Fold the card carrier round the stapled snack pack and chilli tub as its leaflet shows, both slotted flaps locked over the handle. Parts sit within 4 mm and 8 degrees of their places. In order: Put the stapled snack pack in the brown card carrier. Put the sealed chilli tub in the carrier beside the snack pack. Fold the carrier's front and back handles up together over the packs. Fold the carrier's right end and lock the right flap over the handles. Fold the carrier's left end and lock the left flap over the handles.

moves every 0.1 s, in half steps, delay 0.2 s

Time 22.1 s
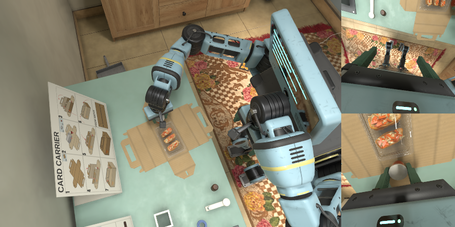C566 R487748352500600501410500456044e523695420 L560685310500600500471500596110e582656241

R497520500
R498520501
R498514501
R500508500
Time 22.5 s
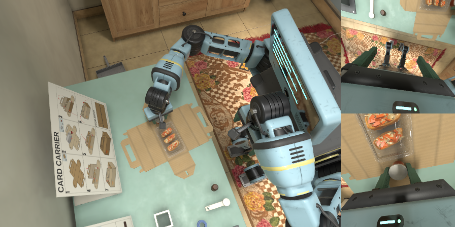C566 R487751352500600501410500456044e523697420 L560685310500600500471500596110e582656241

hold
hold
R500500500
hold
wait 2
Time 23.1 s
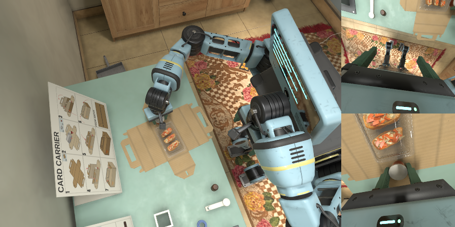C566 R487751352500600501410500456044e523697420 L560685310500600500471500596110e582656241

R500502500500500500514
hold
hold
hold
R500494500
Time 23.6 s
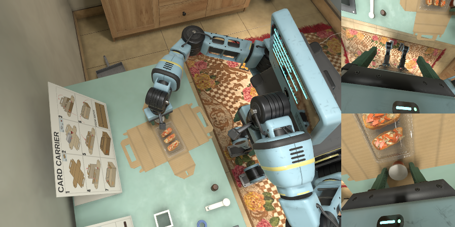C566 R487751352500600501410500456058e523697420 L560685310500600500471500596110e582656241

R500480500
R500458500
R500426500
R499400498
